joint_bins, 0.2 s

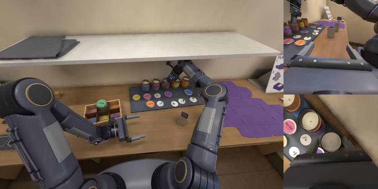R joints 26 59 41 42 -34 71 -53, 694 -305 76, 27 32 -91, 77 -64 0, 79. L joints -10 37 -9 140 100 67 2, 318 -36 104, 15 -98 -14, -99 -15 0, 110. Torso joints 421. Base. Head -8 46. Camera 53 -12 635, 68 -9 -73, -13 -99 0

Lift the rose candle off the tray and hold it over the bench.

128 128 128 128 128 127 128 183 128 128 128 128 128 128 128 255 128 128 128 128 128 128
